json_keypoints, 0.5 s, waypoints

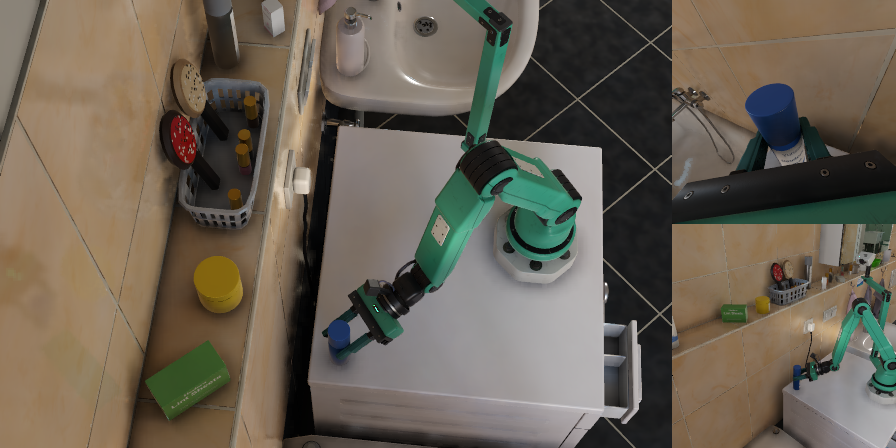R 472 -71 87, 91 -14 -40, -15 -99 0, 42. Camera 880 459 1969, -27 -35 -90, -78 63 -1
{"arm": {"points": [363.3, -54.5, 135.0, 476.6, -40.2, 87.0, 467.4, -101.5, 86.9]}}

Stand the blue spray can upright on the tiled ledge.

{"arm": {"points": [364.5, -53.8, 156.1, 477.4, -42.3, 108.1, 469.0, -97.9, 108.0]}}
